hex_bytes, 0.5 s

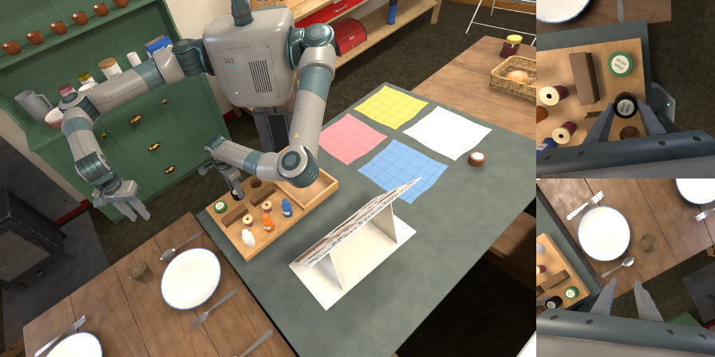R -608 767 564, 0 100 -1, -100 0 2, 41. L -314 928 753, 0 100 0, -63 0 78, 52. Base. Camera 985, -15 75 65, 98 19 0

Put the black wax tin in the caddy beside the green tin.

800800800800800800AEB7FB80086F8008008009F2800800800
